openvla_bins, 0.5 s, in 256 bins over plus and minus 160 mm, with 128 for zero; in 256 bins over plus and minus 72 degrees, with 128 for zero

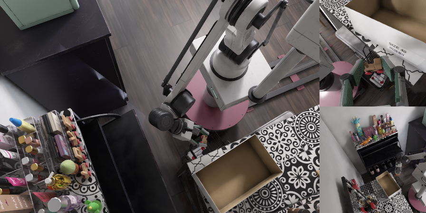R 189 138 1233, 74 36 56, -23 93 -29, 38. Camera 2118, 0 -29 -96

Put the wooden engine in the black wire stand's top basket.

128 139 163 128 128 128 73
